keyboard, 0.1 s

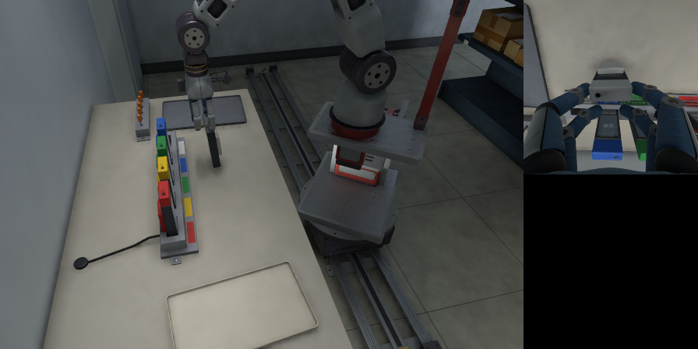R -165 582 881, 0 100 0, 28 0 -96, 53, tips 18 -34 147, 18 35 147, -18 21 144, -18 -21 144. Base. Camera 744, 0 66 75, 100 0 0

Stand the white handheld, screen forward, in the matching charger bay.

> a1 r3 w1 x16 thumb 0 9 -3 index 0 -13 -5 middle 0 -12 -5 ring 0 12 -5
